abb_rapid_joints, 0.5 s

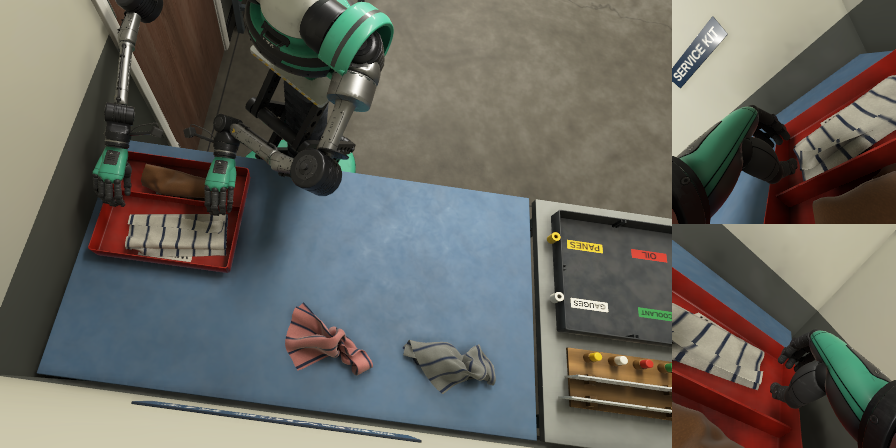R joints 54 43 -72 87 41 -18 24, 606 -93 910, 36 25 -90, 74 51 44, 31, tips 15 24 124, 21 70 125, 4 70 125, -13 70 122, -28 72 109. L joints 72 24 -110 109 8 -114 126, 453 106 909, 42 29 -86, -70 -50 -51, 30, tips 15 -24 124, 21 -69 125, 4 -70 125, -13 -70 121, -28 -72 109. Torso joints 329. Base. Camera 655 624 2083, -31 -19 -93, -66 75 7
T_ROB_R: MoveAbsJ [54.2,43.2,-71.8,86.9,41.4,-17.7,23.7], vmax, fine, tool0;
T_ROB_R: g_MoveTo 31.3;
T_ROB_R: Set_thumb [15.2,23.5,124.1];
T_ROB_R: Set_index [21.2,69.9,124.9];
T_ROB_R: Set_middle [4.1,69.7,125.0];
T_ROB_R: Set_ring [-12.7,70.4,121.6];
T_ROB_R: Set_little [-27.8,72.4,109.5];
T_ROB_L: MoveAbsJ [72.2,24.4,-110.1,109.1,8.4,-114.5,125.8], vmax, fine, tool0;
T_ROB_L: g_MoveTo 30.3;
T_ROB_L: Set_thumb [14.8,-24.1,124.4];
T_ROB_L: Set_index [20.8,-69.3,125.1];
T_ROB_L: Set_middle [4.3,-69.6,125.2];
T_ROB_L: Set_ring [-12.5,-69.7,121.3];
T_ROB_L: Set_little [-27.8,-71.9,109.4];
Set_torso [328.9];
Set_base [0.0,0.0,0.0];

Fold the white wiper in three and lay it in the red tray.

T_ROB_R: MoveAbsJ [68.0,34.0,-81.1,75.2,62.1,-33.0,12.0], vmax, fine, tool0;
T_ROB_R: g_MoveTo 35.7;
T_ROB_R: Set_thumb [15.1,21.8,124.1];
T_ROB_R: Set_index [21.2,71.6,124.9];
T_ROB_R: Set_middle [4.1,71.2,125.0];
T_ROB_R: Set_ring [-12.7,71.5,121.6];
T_ROB_R: Set_little [-27.8,73.6,109.5];
T_ROB_L: MoveAbsJ [72.1,24.4,-110.1,109.0,8.4,-114.4,125.8], vmax, fine, tool0;
T_ROB_L: g_MoveTo 30.5;
T_ROB_L: Set_thumb [14.9,-24.0,124.5];
T_ROB_L: Set_index [20.8,-69.4,125.1];
T_ROB_L: Set_middle [4.3,-69.2,125.1];
T_ROB_L: Set_ring [-12.5,-69.2,121.3];
T_ROB_L: Set_little [-27.8,-72.1,109.4];
Set_base [0.0,0.1,0.0];
